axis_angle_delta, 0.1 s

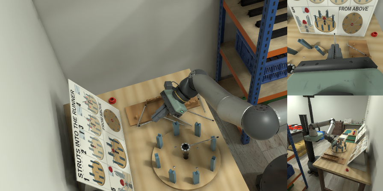R 641 -233 110, 80 7 -59, 9 -100 0, 3. Base. Camera 782 581 1313, -8 -61 -79, -96 27 -11

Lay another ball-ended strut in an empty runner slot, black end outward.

position: -0.2 4.9 1.5; rotation: 0.01 -0.03 -1.00 1.8; gripper: 0.0
base: 0.0 0.0 0.0
